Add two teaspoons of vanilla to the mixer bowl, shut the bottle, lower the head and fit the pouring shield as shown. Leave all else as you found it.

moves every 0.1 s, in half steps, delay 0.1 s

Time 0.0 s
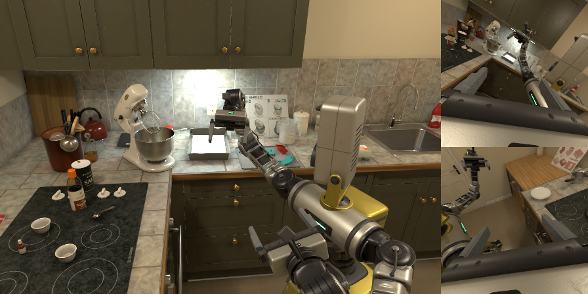C525 R506613494488550414401497513110e533649569 L533615392480507598594473521110e580673343

hold
R500496500e500496500 L500496500
R500484500e500484500 L500484500e500484500
R500468500e502466501 L500468500e500468500
R500454500e509450502 L500454500e498454500
R500448500e517440504 L500448500e498450500
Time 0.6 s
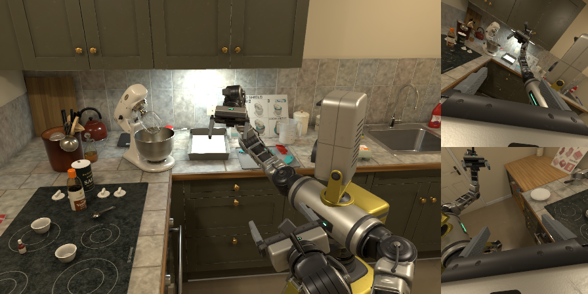C525 R507606495487550414401497512110e534642570 L533608392480507598594473522110e580667343

R500450500e513444503 L500452500e498452500
R500454500e502454500 L500456500e500456500
R500458500e500460500 L500460500e500460500
R500462500e498464500 L500462500e500462500
R500460500e498462500 L500460500e500460500
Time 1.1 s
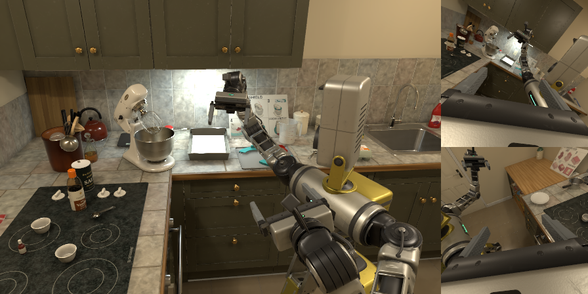C525 R506595495488550414401497513110e536631570 L533597392480507598594473522110e579657343

R500466498e489470497 L500464500e502464500
R500478500e478488493 L500478500e504474499
Re484498496
hold
R500500500
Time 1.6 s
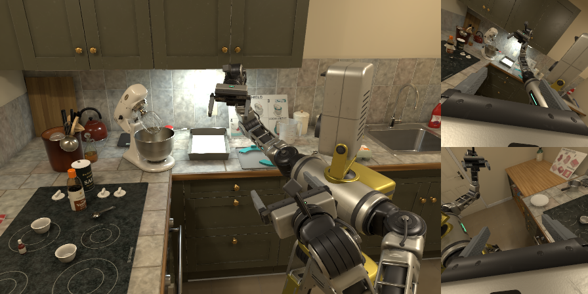C525 R507589495488550414401497512110e533625569 L533591392480507598594473522110e580649343

L500498500
hold
B500500497
B500500484
R500500500 B500500466
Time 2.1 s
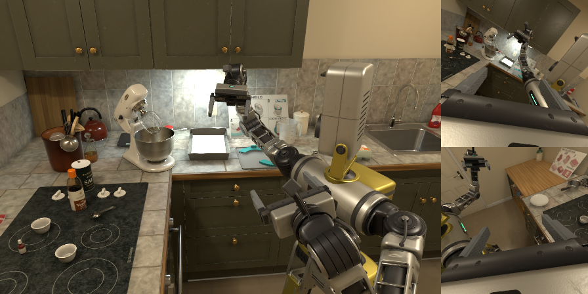C525 R507589495487550414401497513110e534625570 L532591392480507598594473521110e580649343

R500500502 B500500451
R501500504 B500500445
L499500502 B500500448
B500500459
B500500478
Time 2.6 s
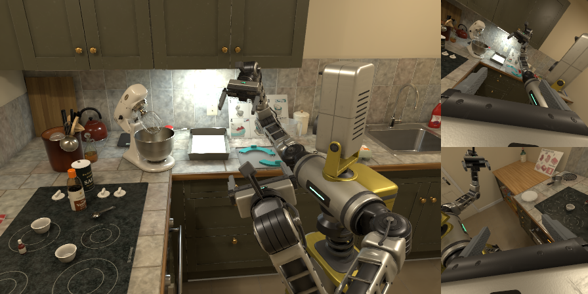C525 R515589512472550418405497531110e553625580 L521591406498507600596473503110e560649349

R500500498 L501498498 B501500492
R499500496 L501500496 B503500494
B505500487
B508500478
B511500470
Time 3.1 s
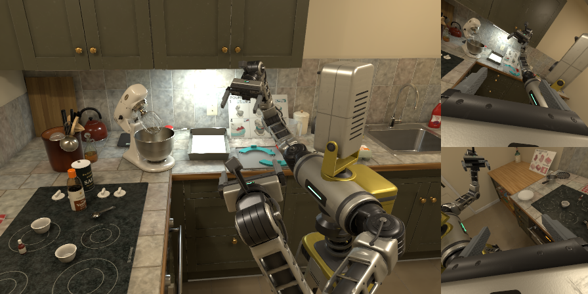C525 R516589516467550420407497536110e559625582 L517591410504507600596473499110e553649351

B514499464
L498500500 B516499458
B519499451
R500500502 B521499445
B523499440
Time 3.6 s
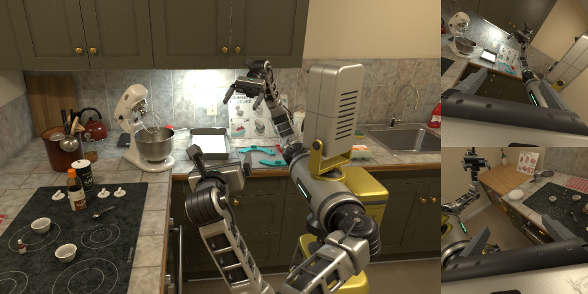C525 R518588527455550426414497550110e570625585 L502591422519507598595473483110e530649358

B524499435
B526498430
B527498427
R500502502 B529498424
L500500502 B530498421
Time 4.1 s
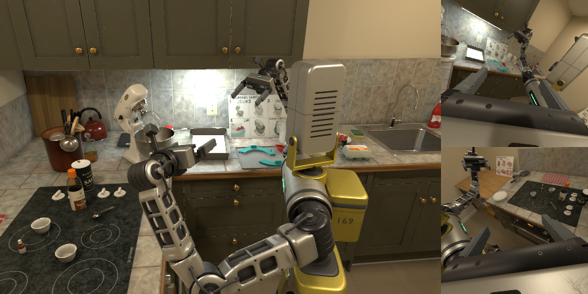C525 R524589544437550440429497571110e589625587 L482591447544507590587473459110e493649377

B531498418
R500500502 B531498417
B531497416
B531497416
B531498417
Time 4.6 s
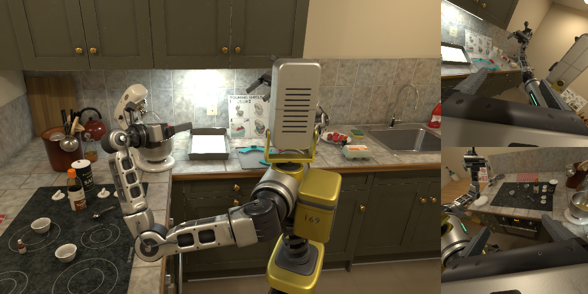C525 R537588562422550462455497589110e611625583 L467591482569507572570473434110e456649412

B531498418
B531498420
B530498422
B528498425
B526498429
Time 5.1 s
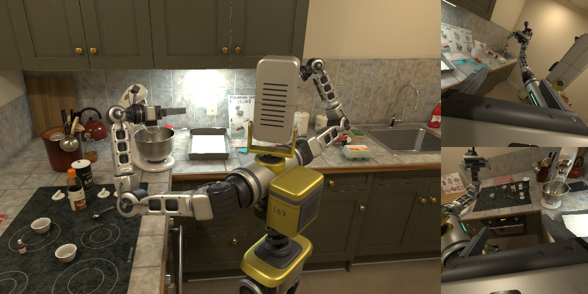C525 R556589575414550490486497599110e635625569 L464591524589507545545473415110e429649465

B525498434
B523499438
B521499443
B519499449
B517499455
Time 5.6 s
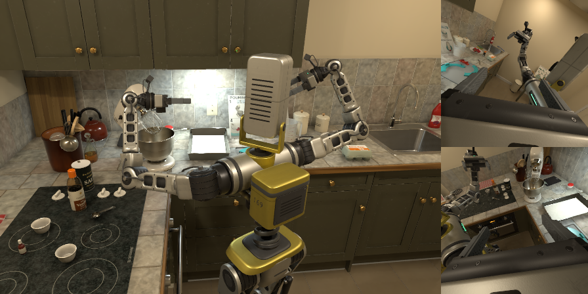C525 R570589580414550508507497600110e645625559 L469591549597507525526473407110e423649496

R498500500 B515500461
L498500499 B512500468
B509500475
B507500482
R500500500 B504500490
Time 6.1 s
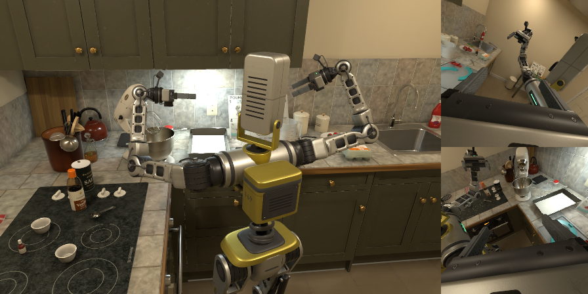C525 R579589581415550519520497598110e651625550 L474591563599507513514473405110e422649519

hold
hold
hold
L500500500
hold
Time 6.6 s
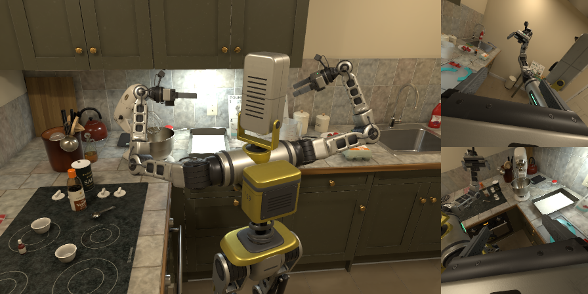C525 R580589582416550520521497598110e652625548 L475591564599507512513473405110e422649521

hold
R485508506 L487508489500494498500
R468520512500498502500 L469520477501486498500
R443534519499498504500 L447534462501474496500
R424542524500498506460 L430542452500466492500
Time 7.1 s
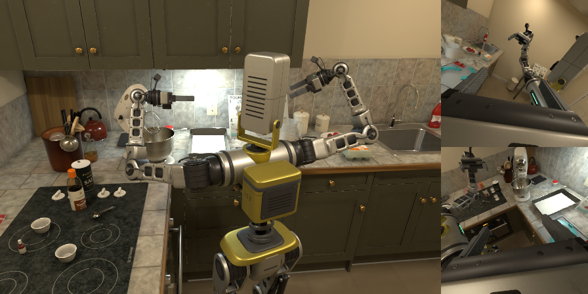C525 R575592583415549519520497598110e651626550 L471594561598506519520473406110e420652517

R413548524501496506460e491512521 L422548444500464492500
R410548521501496506460e505476478 L420550444499464494500
R409548517500496506460e512442460 L420552446497464497500e502552388
R408548511500496506460 L418554447495466497500e514550403
R405548510500496506460 L415558452495466497500e524548415
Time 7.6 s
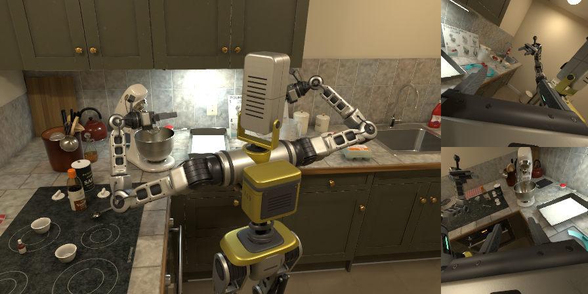C525 R551605589412544516517498599040e651624552 L449607546585501552550470419110e415667486

R404546506500494506470 L414558454494466500500e530544430
R405544500501494506500 L412558454492466500500e532540446
R404544498501496506500 L409560457492466500500
R403544494499496504500 L407564460492466502500
R402544490499494504500 L405566460490466502500
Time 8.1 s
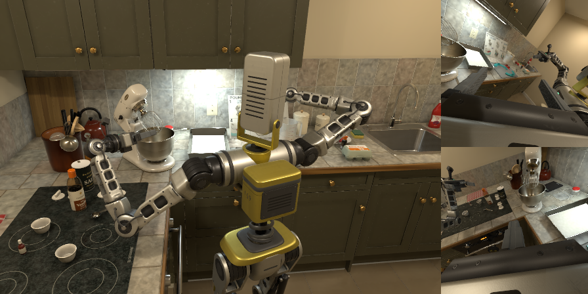C525 R525617590409540512512499599000e643603554 L425623534564504577573465441110e422679468

R401542486501494506500 L406566462489466505500
R403542484501494506500 L407566466489468507500
R404542479499494504500 L405566469489468507500
R403540477499494504500 L404568471488468509500
R403538475499494504500 L403568475486470512500
